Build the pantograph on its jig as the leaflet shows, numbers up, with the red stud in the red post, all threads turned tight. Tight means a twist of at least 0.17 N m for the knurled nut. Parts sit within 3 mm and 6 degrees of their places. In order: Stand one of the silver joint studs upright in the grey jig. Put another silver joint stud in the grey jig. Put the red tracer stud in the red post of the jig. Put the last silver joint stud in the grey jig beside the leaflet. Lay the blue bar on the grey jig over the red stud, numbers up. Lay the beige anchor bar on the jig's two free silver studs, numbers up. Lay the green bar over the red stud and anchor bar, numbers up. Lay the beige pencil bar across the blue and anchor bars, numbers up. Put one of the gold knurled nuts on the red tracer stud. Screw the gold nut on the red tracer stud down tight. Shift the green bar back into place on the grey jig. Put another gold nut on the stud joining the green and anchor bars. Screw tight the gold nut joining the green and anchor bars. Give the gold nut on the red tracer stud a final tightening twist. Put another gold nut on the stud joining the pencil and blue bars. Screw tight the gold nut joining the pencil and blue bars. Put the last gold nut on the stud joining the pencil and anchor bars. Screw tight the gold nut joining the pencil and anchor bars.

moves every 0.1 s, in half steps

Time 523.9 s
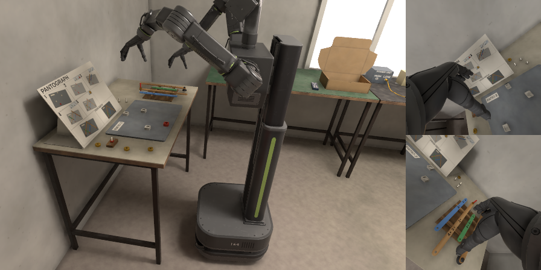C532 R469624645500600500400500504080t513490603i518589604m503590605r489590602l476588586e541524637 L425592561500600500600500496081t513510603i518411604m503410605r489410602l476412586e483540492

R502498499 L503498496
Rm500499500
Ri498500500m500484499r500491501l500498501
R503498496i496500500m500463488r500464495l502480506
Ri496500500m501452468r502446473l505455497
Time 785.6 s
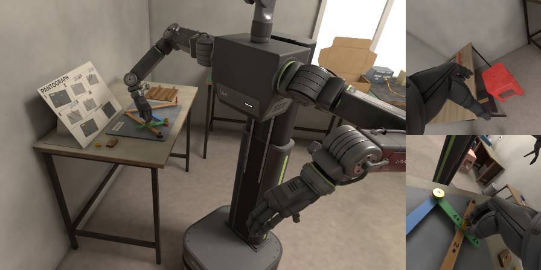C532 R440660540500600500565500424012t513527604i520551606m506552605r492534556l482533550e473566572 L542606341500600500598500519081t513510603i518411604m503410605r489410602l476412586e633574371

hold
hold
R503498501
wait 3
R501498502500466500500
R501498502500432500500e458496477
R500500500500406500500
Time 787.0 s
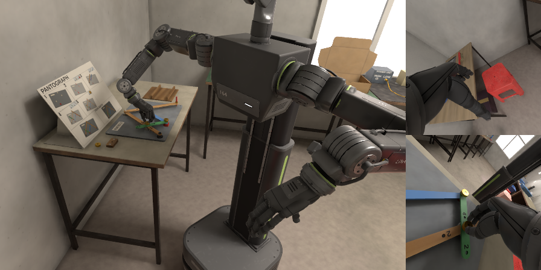C532 R440661540500600500600500491012t513527604i520551606m506552605r492534556l482533550e462567565 L542606341500600500598500519081t513510603i518411604m503410605r489410602l476412586e633574371

R501508502500616500500
R499506503500644500500
R497506504500656500500
R497506504500658500500
R499506503500660500500i500500499m499501502e595484548
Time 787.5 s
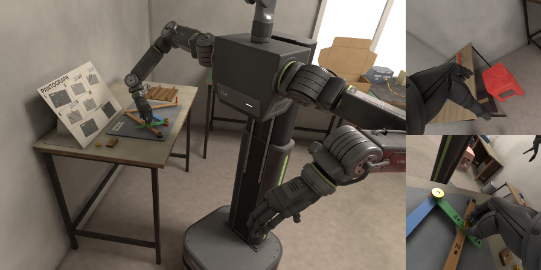C532 R440661539500600500553500416011t512527604i520551606m506551604r492534556l482533550e472563571 L543606341500600500598500519081t513510603i518411604m503410605r489410602l476412586e633574371

R500504504500660500500t501500500
R500502504498660501500e620498544
R500498504498644501500m500503502e612504534
R499494503496562502500
R500492500496466500500m500503502
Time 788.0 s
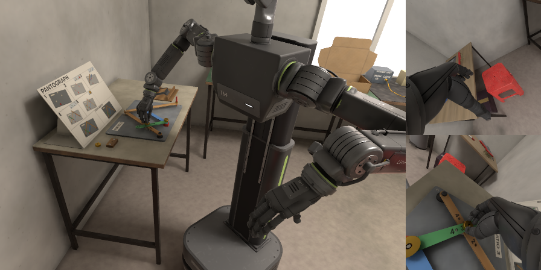C532 R440661540500600501461501408011t513527604i520551605m505552605r492534556l482533550e492562579 L543606341500600500598500519081t513510603i518411604m503410605r489410602l476412586e633575371

R497492499497394499500e458528489
R498494501500360500500m500499500e415520474
R498496501500348500500m501498499
R498496501500344500500
R499498503501342497500m500499499e386498446
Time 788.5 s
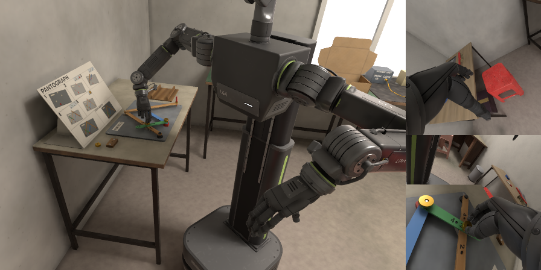C532 R440660540499600500536501407012t513527604i520551605m505552606r492534556l482533550e479566575 L542606341500600500598500519081t513510603i518411604m503410605r489410602l476412586e633574371

R498498501501342497500e393494442
R500504500501342497500
R501510497501358497500
R501512497501442497500
R502510499502536499500
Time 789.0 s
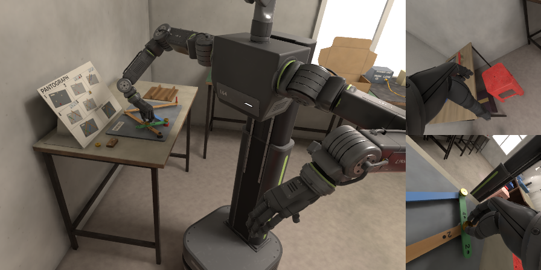C532 R440661540500600499599500488011t513527604i520551605m505551605r492534556l482533550e462566565 L542606341500600500598500519081t513510603i518411604m503410605r489410602l476412586e633574371

R503508501500608500500
R501506502500642500500m500501501
R499506503500654500500
R499504503500658500500m500502502e584486550
R499504503500660500500t500501500m500503502
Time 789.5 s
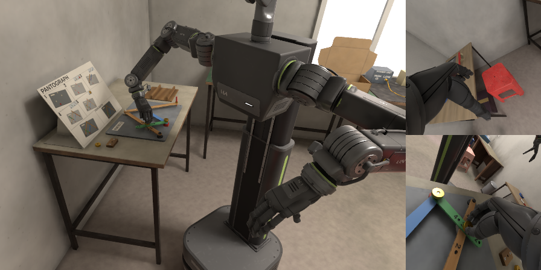C532 R440662539500600500554501416011t513527604i520551605m505550604r492534556l482533550e472563571 L543606341500600500598500519081t513510603i518411604m503410605r489410602l476412586e633574371

R499504503500660500500
R500502504498660501500e617496543
R500498504498644501500m501504503e610500534
R501494502496562500500
R500492500496466500500
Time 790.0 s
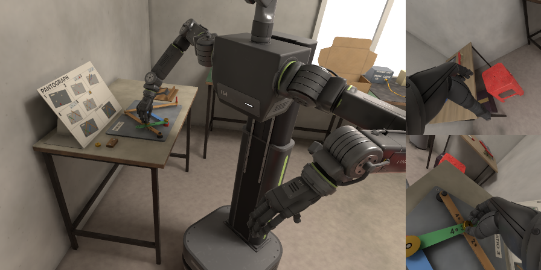C532 R440661540500600501463501407011t512528604i520551605m506552605r492534556l482533550e492562579 L543606341500600500598500519081t513510603i518411604m503410605r489410602l476412586e633574371

R497492499497394499500
R498496501500360500500m499500500e415520474
R498496501500348500500t500499500m499499499
R498496501500344500500m499498498
R498496501502344499500e388498445 Le500502500
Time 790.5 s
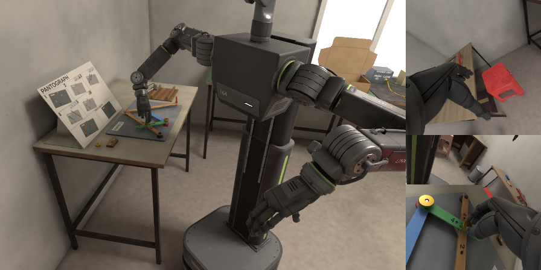C532 R440660540499600500547500412012t512527604i520551605m505552606r492534556l482533550e478566574 L542606341500600500598500519081t513510603i518411604m503410605r489410602l476412586e633574371

R500498500502342499500
R502504499501342497500
R502510499501358497500
R502512499501442497500
R502512499502536499500
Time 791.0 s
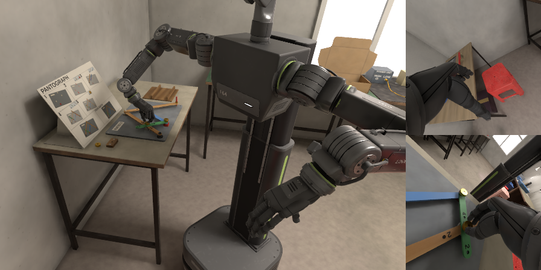C532 R440661540499600499599500486012t512527604i520551605m505552605r492534556l482533550e463567565 L542606341500600500598500519081t513510603i518411604m503410605r489410602l476412586e633574371

R502508499502608499500
R501506502500642500500
R499506503500654500500m500501502
R497504504500658500500t501501500e584484550
R497504504500660500500m501502502
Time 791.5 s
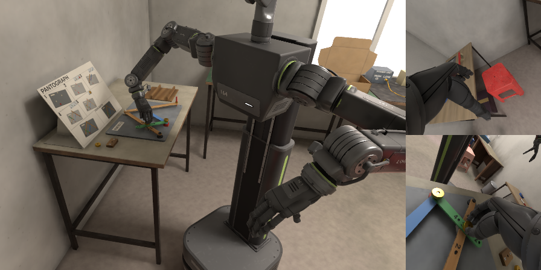C532 R440662539500600500554501416012t512526604i520551605m505550604r492534556l482533550e472564571 L543606341500600500598500519081t513510603i518411604m503410605r489410602l476412586e633574371

R499504503498660501500t501502500m501503502
R500502504498660501500e617496543
R502498504498644501500m500504503e607496533
R501494502497562499500
R500492500497466499500
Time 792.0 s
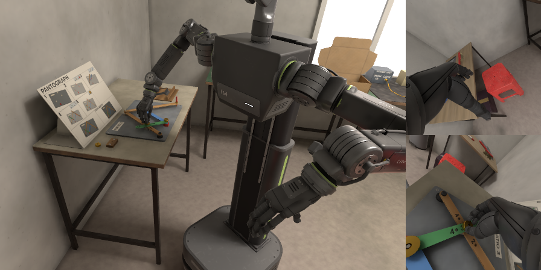C532 R440661540500600501461501408011t513528604i520551605m506552606r492534556l482533550e492562579 L543606341500600500598500519081t513510603i518411604m503410605r489410602l476412586e633574371

R498494501497394499500t500499500
R498494501500360500500e420524475
R499496503500348500500m500499499
R501496502500344500500m500498498
R498496501500342500500e386498446
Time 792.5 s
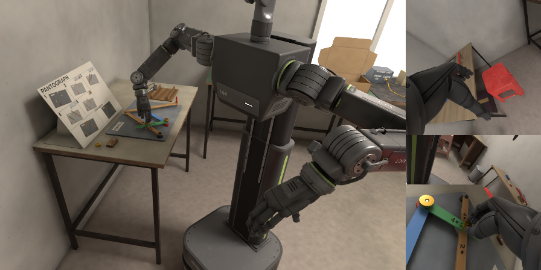C532 R440660540499600500546501411012t513527604i520551605m506552606r492534556l482533550e478566574 L542606341500600500598500519081t513510603i518411604m503410605r489410602l476412586e633574371

R500498500501342497500
R501504497501342497500
R501510497501360497500
R502512499502442499500
R502510499502536499500
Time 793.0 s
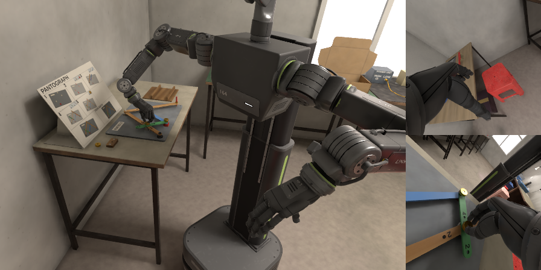C532 R440661540500600499599500488012t513527604i520551605m506551605r492534556l482533550e462566565 L542606341500600500598500519081t513510603i518411604m503410605r489410602l476412586e633574371

R503508501502608499500
R501506502500642500500
R499506503500654500500m500501502
R499504503500658500500m499502502e584486550
R499504503500660500500
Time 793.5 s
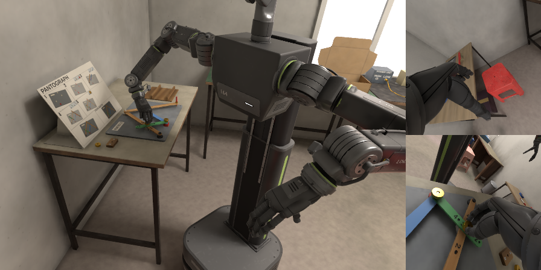C532 R440662539500600501553501415012t512526604i520551605m505550604r492534556l482533550e472564571 L543606341500600500598500519081t513510603i518411604m503410605r489410602l476412586e633574371

R499504503498660501500
R500498504498660501500t500501500m500504502e616490541
R500490504498652501500m500504503e610488534 Le503498501
R501488502498610501500e582492521
R500490500496562502500m500503502e544496510
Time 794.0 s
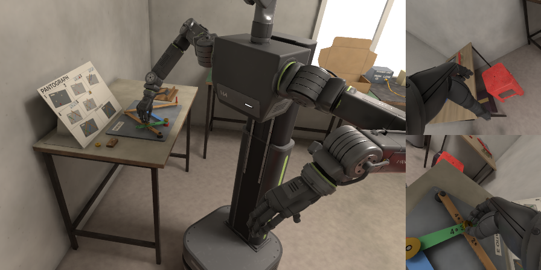C532 R440661540500600502454502411012t512528604i520551605m505553606r492534556l482533550e492561579 L543606341500600500598500519081t513510603i518411604m503410605r489410602l476412586e633575371

R499494498496526502500m500500499
Rt500499500m500498498
hold
hold
R501500502500450500500
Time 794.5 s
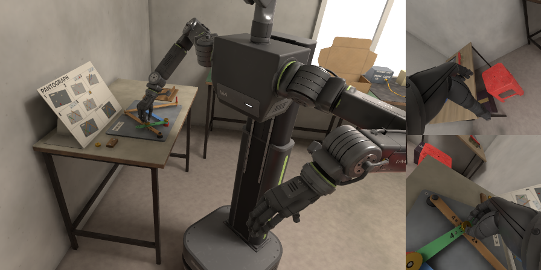C532 R440660540500600500444500417012t512527604i520551605m505552605r492534556l482533550e495560580 L542606341500600500598500519081t513510603i518411604m503410605r489410602l476412586e633574371

R501500502500402500500e467534490
R501500502500364500500
R498500501500350500500
R498498501500344500500
R498498501502342499500e383504452
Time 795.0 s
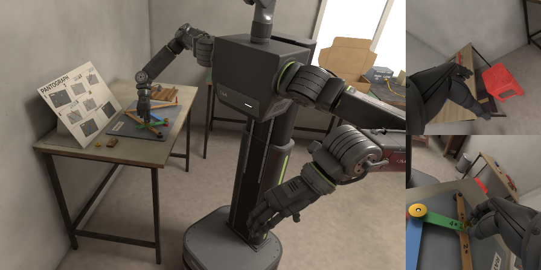C532 R440660540499600500515500401012t512527604i520551605m505552605r492534556l482533550e483567577 L542606341500600500598500519081t513510603i518411604m503410605r489410602l476412586e633575371

R499498503502342499500e378490444
R500500500501342497500
R502504499501342497500
R501510497501358497500
R502510499501440497500
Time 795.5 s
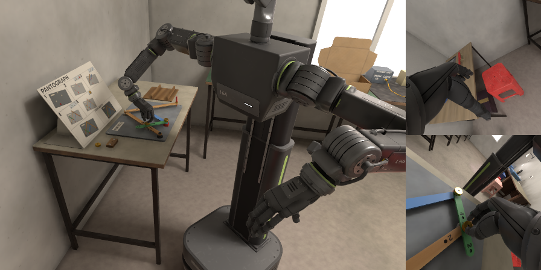C532 R440661540499600499598501478012t512527604i520551605m505552605r492534556l482533550e464566566 L542606341500600500598500519081t513510603i518411604m503410605r489410602l476412586e633574371

R502510499502534499500
R503508501502608499500
R501506502500642500500e552490533
R499506503500654500500t501501500
R497504504500658500500m501501502e587488551
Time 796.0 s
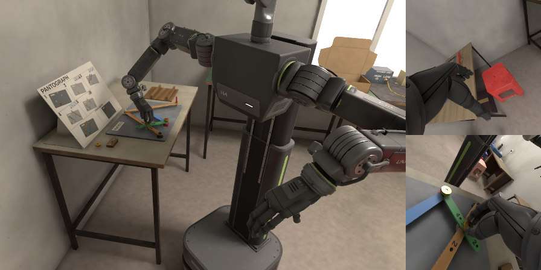C532 R440662539499600500570500429012t512526604i520551605m505551604r492534556l482533550e469565570 L543606341500600500598500519081t513510603i518411604m503410605r489410602l476412586e633574371

R499504503500660500500m501502502
R499504503498660501500
R502502504498660501500t501501500m500502502e611490540
R503498505497642499500e604496532
R502494504497560499500m500503502
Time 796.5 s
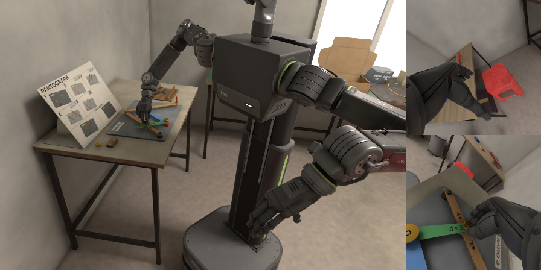C532 R440661540500600501469501405012t513527604i520551605m506552605r492534556l482533550e489562578 L543606341500600500598500519081t513510603i518411604m503410605r489410602l476412586e633574371

R501492502497466499500m500502502
R498494501498394501500
R498494501500360500500m500499499e418522474
R498496501500348500500
R498496501500344500500t499499500
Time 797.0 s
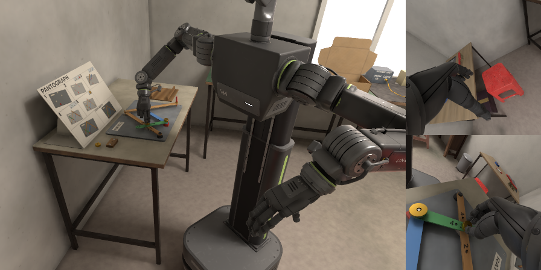C532 R440661540499600500526500403012t513528604i520551605m506552606r492534556l482533550e483566576 L542606341500600500598500519081t513510603i518411604m503410605r489410602l476412586e633574371

R498496501501342497500e386498446
R500498500501342497500
R502504499501342497500
R501510497501358497500
R502512499502440499500
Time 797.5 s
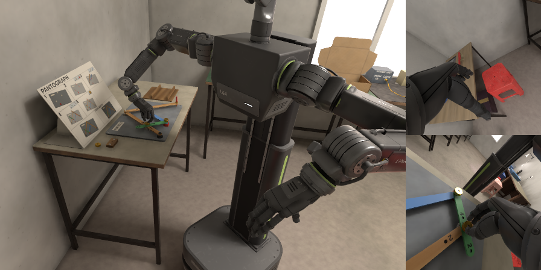C532 R440661540499600499598500478012t512527604i520551605m506552605r492534556l482533550e464566566 L542606341500600500598500519081t513510603i518411604m503410605r489410602l476412586e633574371

R502510499502534499500
R503508501502608499500
R501506502500642500500
R499506503500654500500t501501500e569488542
R497506504500658500500m499501502
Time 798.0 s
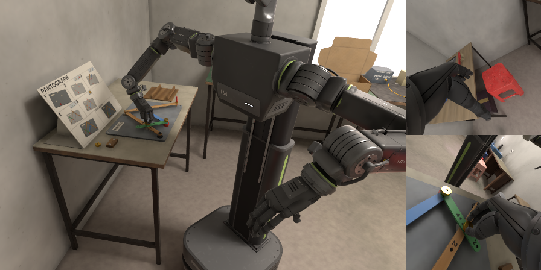C532 R440662539500600500571500429012t512526604i520551605m506551604r492534556l482533550e469565570 L543606341500600500598500519081t513510603i518411604m503410605r489410602l476412586e633574371

R498506501500660500500e598490551
R499504503498660501500t501501500
R499502503498660501500e613490541
R500498504498644501500m500503503e601492531
R499494503497562499500 Le500502500
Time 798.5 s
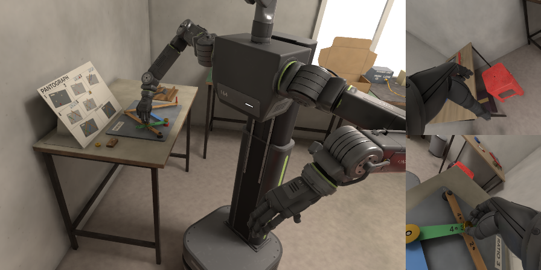C532 R440662539500600501470501405011t513527604i520551605m505551605r492534556l482533550e489562578 L543606341500600500598500519081t513510603i518411604m503410605r489410602l476412586e633574371

R499492503498466501500
R498494501498394501500
R498494501500360500500m500501500e418522474
R498496501499348498500m500499499
R498496501499344498500t499500500
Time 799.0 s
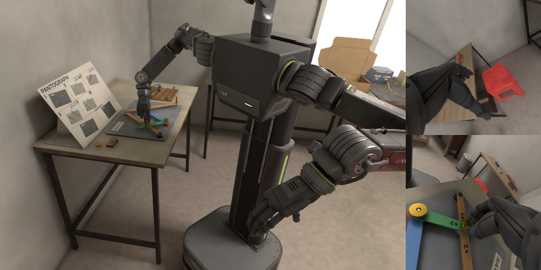C532 R440661540499600500515501401012t513527604i520551605m505553607r492534556l482533550e483566576 L542606341500600500598500519081t513510603i518411604m503410605r489410602l476412586e633574371

R498496501502342499500m500499499e386498446
R500498500502342499500
R502504499501342497500
R502510499501358497500
R502512499501440497500
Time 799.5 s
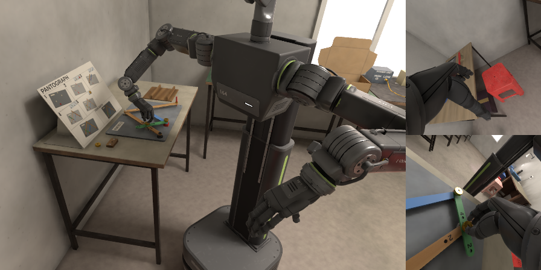C532 R440661540499600499598501478012t512527604i520551605m505552606r492534556l482533550e464566566 L542606341500600500598500519081t513510603i518411604m503410605r489410602l476412586e633574371

R502510499502536499500
R503508501500608500500
R501506502500642500500
R499506503500654500500t501500500e571488543
R498506501500658500500m501502501
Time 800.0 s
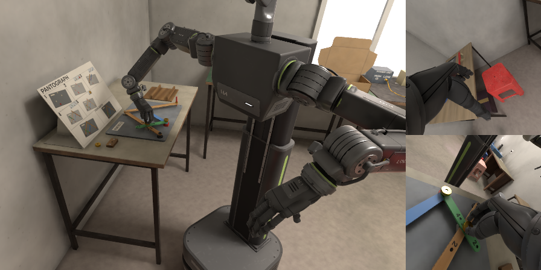C532 R440662539500600500571500429011t512527604i520551605m505550604r492534556l482533550e469565570 L543606341500600500598500519081t513510603i518411604m503410605r489410602l476412586e633574371

R498506501500660500500
R499504503500660500500m500503502
R500502504500660500500e611490540
R500498504497644499500e607500533
R500494504496562500500t501500500m500504503
